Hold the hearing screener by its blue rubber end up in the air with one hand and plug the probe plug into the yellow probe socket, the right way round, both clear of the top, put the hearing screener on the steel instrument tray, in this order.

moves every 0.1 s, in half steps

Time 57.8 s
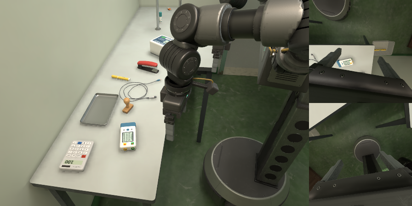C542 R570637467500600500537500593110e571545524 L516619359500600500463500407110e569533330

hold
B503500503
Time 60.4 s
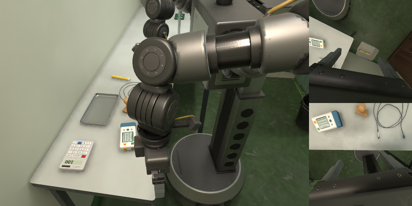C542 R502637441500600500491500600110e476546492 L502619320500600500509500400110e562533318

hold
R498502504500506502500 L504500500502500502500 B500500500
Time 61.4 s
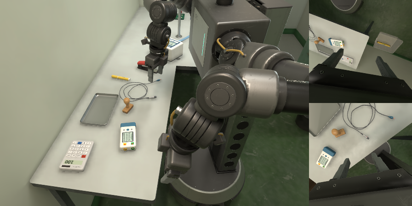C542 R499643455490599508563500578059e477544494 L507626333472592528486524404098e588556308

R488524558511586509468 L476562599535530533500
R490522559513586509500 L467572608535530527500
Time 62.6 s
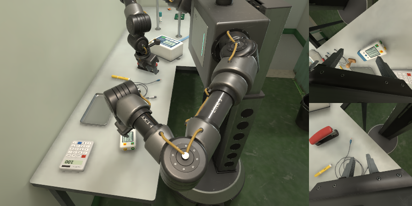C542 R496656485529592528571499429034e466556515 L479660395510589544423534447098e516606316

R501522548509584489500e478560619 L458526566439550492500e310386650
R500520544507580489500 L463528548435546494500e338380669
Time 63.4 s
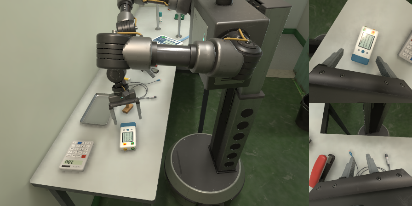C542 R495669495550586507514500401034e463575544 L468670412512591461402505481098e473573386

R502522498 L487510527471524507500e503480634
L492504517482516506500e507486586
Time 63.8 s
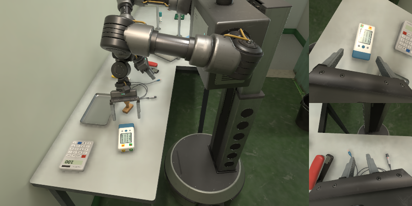C542 R495670495550586507514500401034e463577543 L466671415505587450400500490098e474570406

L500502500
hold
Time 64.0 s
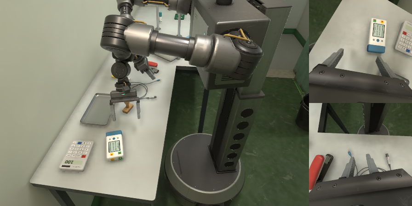C542 R495670495550586507514500401034e463577543 L466671415505586450400500490098e474570407

hold
hold
R498500484 L489500491502498500500e502490500
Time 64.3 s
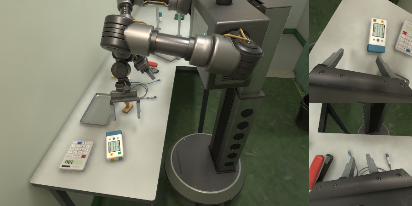C542 R495670495550587507514500401034e463577543 L466671415505587450400500490098e474570407

R497500466 L474502479502496500500e504480496
R493500434 L452504459504492500500e502484482
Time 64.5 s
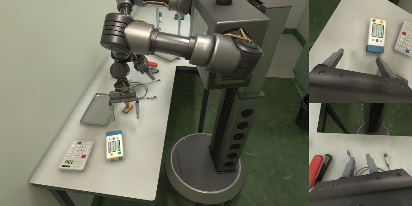C542 R495670494550587507514500401034e462577541 L465671414505587450401500490098e474568406

R491504412500500502500 L436514446504490502500e496504462
R492518398 L436530444504488502500e490536457
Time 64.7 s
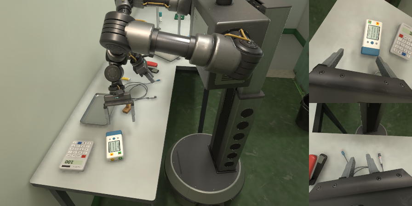C542 R494671485549587507514500401034e461578534 L459672409507587452401500486098e474568404

R492536400 L449548453504490502500e489548469
R494554424 L471558473
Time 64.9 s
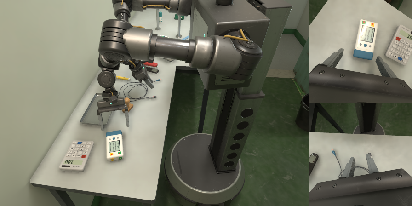C542 R494672478549587507515500401034e460581525 L455675405508588453401500483098e473573400

R497560454 L487556491
R500558482 L498544502
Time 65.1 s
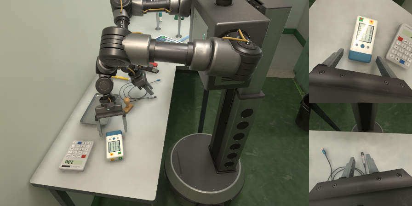C542 R493678471549587508515500401034e460585519 L452681402509588454402500481098e472577400

R502548496 L500530502
R500534500 L500516500
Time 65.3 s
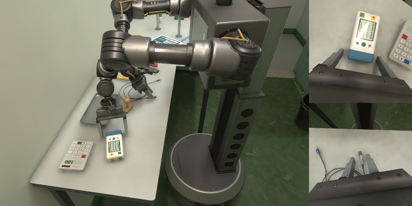C542 R493684470549587507515500401034e460589517 L452685403509588454402500482098e472580401

R498520498
R500508500
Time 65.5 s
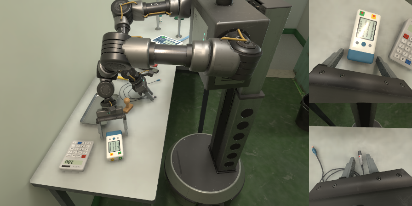C542 R493686469549587507514500401034e461591517 L452686402509588454402500482098e472581401

hold
hold
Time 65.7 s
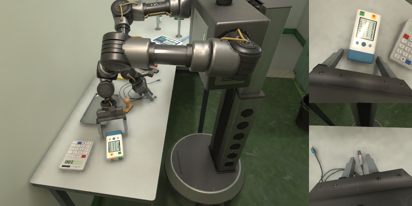C542 R493687469549587507514500401034e461591517 L452686402508588454402500482098e472581401

R500500500500500500466 L500500500500500500460
L500500500500500500460
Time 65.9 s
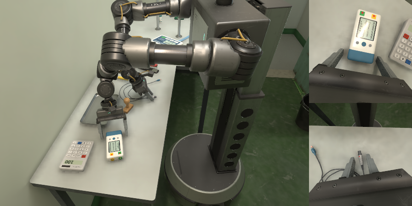C542 R493687470549587507514500401034e461591517 L452686403508588454402500482098e472581401

L500500500500500500460
L500500500500500500460
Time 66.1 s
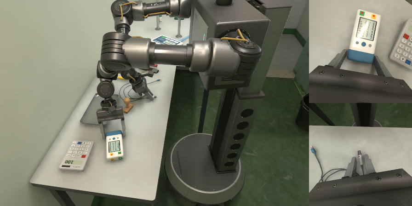C542 R493687469549587507514500401024e461591517 L452686402508588454402500482079e472581401

L500500500500500500460
L500500500500500500490
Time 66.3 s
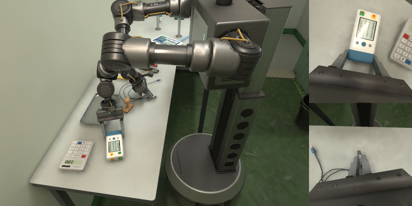C542 R493687469549587507514500401011e461591517 L452686403508588454402500482069e472581401

L500500500500500500490
L500500500500500500490
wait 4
R498482502 L502482500
R496462504502504500500 L502458500
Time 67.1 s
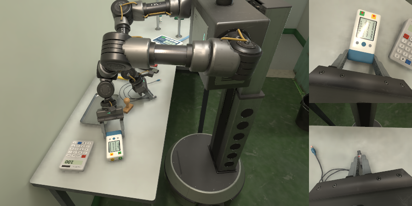C542 R493686470549587507514500401011e461591517 L452686403509588454402500482069e472580401

R489426513504512502500 L500420500
R484400520508522501500 L500394502500502500500
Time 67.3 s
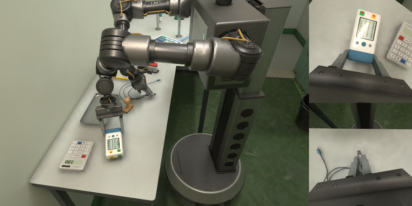C542 R492680470549587507512501401011e460587519 L452680402508589454402500482069e472575399

R475388531510532501500 L503388506498508500500
R472396539514538501500 L507400513498518500500e521414504
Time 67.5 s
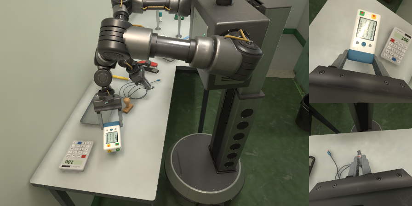C542 R491672472549587505505503400011e461580525 L452671403508589455402500482069e474567397

R468420543514542499500 L511432525498536498500
R466442542514542497500 L514458535498550498500
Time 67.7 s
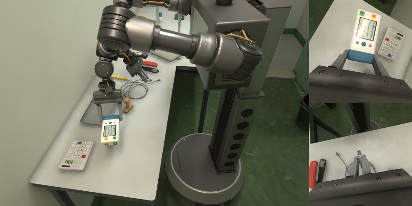C542 R487661477549587502489509401011e461574532 L453661405503589454400499493069e476560398

R466462542514542497500e512476555 L519478546498566498500
R466476542514542497500e511482553 L520486554500574500500
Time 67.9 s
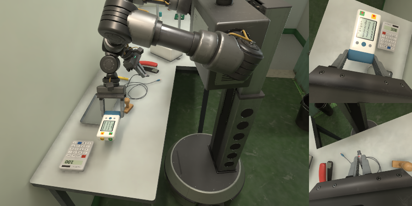C542 R484657481550586499475513404011e462572538 L454659409494588454401500513069e477556401

R468486541514542495500 L524490556500578500500
R468488539514544495500 L524492560500580500500
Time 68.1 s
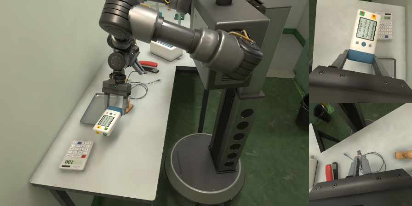C542 R481656485551586496463518409011e464571543 L456658414482589457407500538069e478553403

R466490540513542493500 L524492562498580500500
R466490540513542493500 L524492562498580500500e515474529
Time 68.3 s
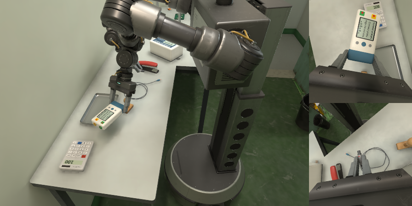C542 R477655488552585492451522416011e465571548 L458658420472588463421500561069e480551405

R466490540511540491500 L527490564498580500500e515474525
R470488537509540491500 L527490564500582500500e511480513
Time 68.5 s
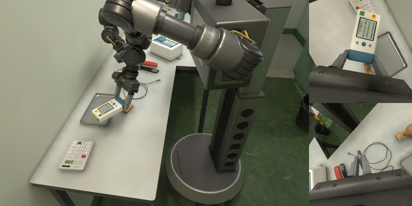C542 R474654492553584488441527424011e466571552 L461657426463588471439500580069e481549408

R471488535509536491500 L528492563500580500500e506486503
R475490533509534491500 L528492563500580500500e503490494
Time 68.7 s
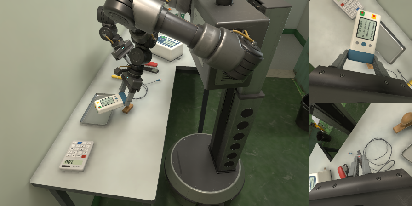C542 R471653495554583484433531433011e467572556 L463656432457588482463500593069e482547408

R477492526507530493500 L530492563500580500500e501496486
R478494524505526493500 L531492565500580500500e495500474
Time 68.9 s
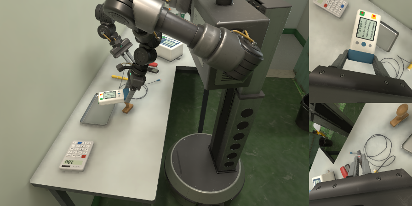C542 R470652498554582481428534439011e468572559 L465656436454588491482500598069e482547407

R482494520503522494500 L533490565500580502500e492506465
R486494518503520494500 L533490565502580502500e489514455
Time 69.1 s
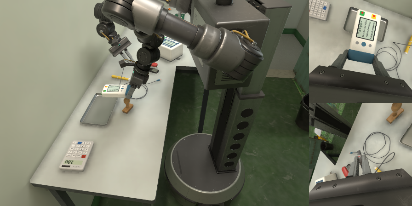C542 R467651500554581477423537447011e469572561 L469655444454589506515500599069e481547404

R489496513502516496500 L534492563502580500500e489520447
R491496511502512498500e507488509 L536492563500580500500
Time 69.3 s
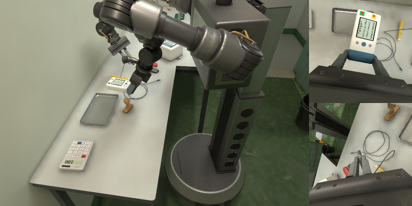C542 R466651502554580475421538452011e470573563 L472654450457589518540500592069e480549399

R493498507502508498500e505484506 L536492561500580500500
R494496505e502484500 L536492559502576500500
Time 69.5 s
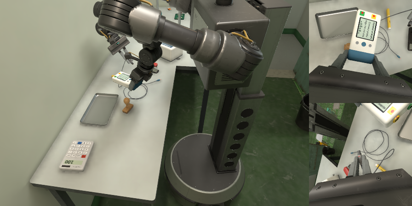C542 R465651502554580474420539454011e470571563 L476654456464589528562501578069e479551395

Re500496500 L531492549502564500500
R500498500500502500500 L524494540502550500500
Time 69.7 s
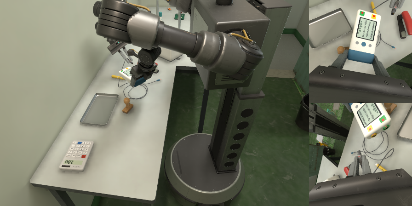C542 R465650503554580473420539455011e470571563 L479653461471589536578500562069e478554390

L515496527502532500500
L510496515502520500500
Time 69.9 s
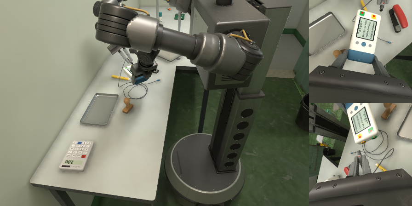C542 R465650503554580473419540456011e470571564 L480653464476589539585500552069e477556389

R500500500
hold
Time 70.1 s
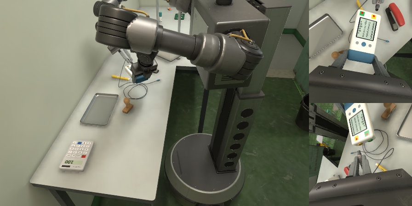C542 R465650503554580473419539456011e470571564 L481653464478589541587500549069e477557388

L502500500502500502500
hold
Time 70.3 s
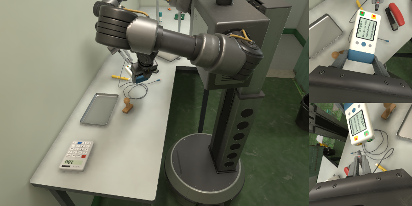C542 R465650503554580473419539456011e470571564 L481653464478589541587500549069e477557388

hold
L500498500
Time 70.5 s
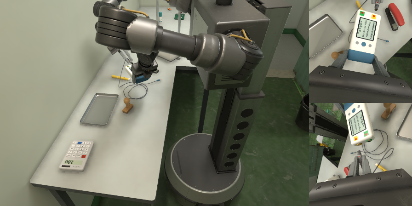C542 R465651503554580473419539456011e470571564 L481653464477588541587500548069e477557388

hold
R500500496498500502500
R497502494496500504500
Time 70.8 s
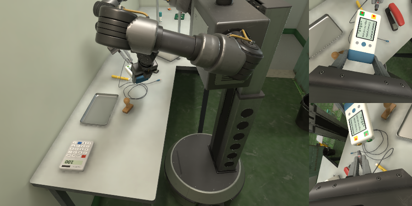C542 R465651503554580473419539456011e470571564 L481653464477588541587500548069e477557388

R497502492495500507500
R499502490495500507500
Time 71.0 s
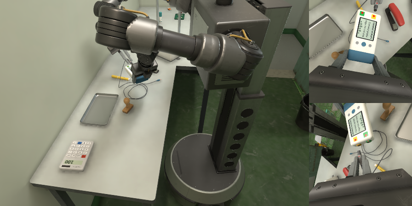C542 R464651502552580471419537455011e471571565 L481653464477588541587500548069e477557388

R503500490
R505500489498500502500
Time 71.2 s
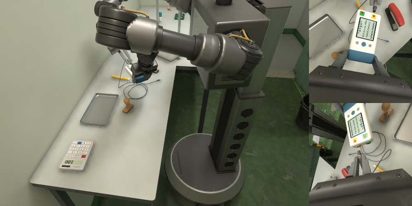C542 R465651501551581470418535455011e471572565 L481653464477588541587500548069e477557388

R505500489
R505500491
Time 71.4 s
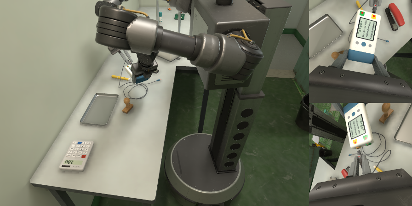C542 R465651500550581470418534454011e471572565 L481653464477588541587500549069e477557388

R505500491
R505500491
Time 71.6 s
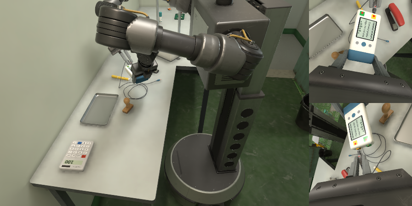C542 R465651499550581470418534455011e471572565 L481653464477588541587500549069e477557388

R505500491 L500498502
R505500491 L498498502
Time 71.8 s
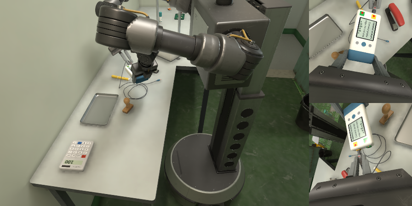C542 R466651498550581470418534455011e471573565 L481653464477588541587500548069e477557388

R505498493498500498500
R505498491
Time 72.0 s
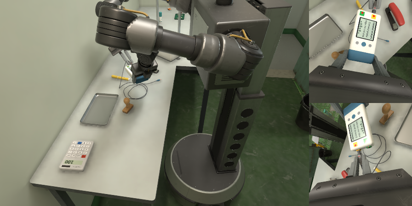C542 R466651498550581470418534455011e470573565 L481653464477588541588500548069e477557388

L498498504502498502500
L497498506
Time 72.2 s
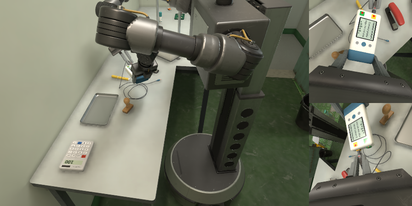C542 R466651498551581470418534455011e470573565 L481653464478588541588500548069e477557387

hold
hold
R504498496 L496498504
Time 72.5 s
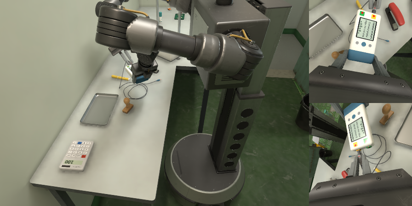C542 R466651498551581470418534455011e470573565 L481653464477588541588500548069e477557388

R502500500498500500500 L498498504
R500500502 L498498502
